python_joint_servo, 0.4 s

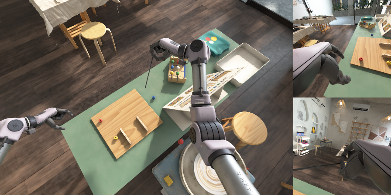R joints 47 -4 65 58 -71 -31, 700 -29 324, 4 66 -75, 69 52 50, 0, tips 14 39 108, 21 50 109, 5 44 69, -11 40 61, -27 39 55. L joints -8 53 96 88 -54 -12, 426 420 136, -11 -46 -88, -97 24 0, 39, tips 15 -10 124, 24 -83 125, 5 -44 74, -11 -40 66, -27 -38 59. Torso joints 605. Base. Head 0 65. Camera 221 0 857, 43 0 -90, 0 -100 0
right.servo_j([0.816, -0.066, 1.138, 1.018, -1.235, -0.540])
right.gripper.move(0.000)
right.move_thumb(0.014, 0.039, 0.108)
right.move_index(0.021, 0.050, 0.109)
right.move_middle(0.005, 0.044, 0.069)
right.move_ring(-0.011, 0.040, 0.061)
right.move_little(-0.027, 0.039, 0.055)
left.servo_j([-0.142, 0.929, 1.677, 1.532, -0.942, -0.216])
left.gripper.move(0.039)
left.move_thumb(0.015, -0.010, 0.124)
left.move_index(0.024, -0.083, 0.125)
left.move_middle(0.005, -0.044, 0.074)
left.move_ring(-0.011, -0.040, 0.066)
left.move_little(-0.027, -0.038, 0.059)
torso.move(0.605)
base.move(0.000, 0.000, 0.000)
head.move(0.000, 1.128)

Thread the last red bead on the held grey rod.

right.servo_j([0.814, -0.069, 1.140, 1.016, -1.234, -0.538])
right.move_thumb(0.017, 0.043, 0.106)
right.move_index(0.021, 0.046, 0.107)
right.move_ring(-0.012, 0.041, 0.060)
right.move_little(-0.028, 0.039, 0.054)
left.servo_j([-0.144, 0.935, 1.675, 1.538, -0.940, -0.219])
left.move_index(0.024, -0.084, 0.125)
base.move(0.021, -0.093, -0.001)
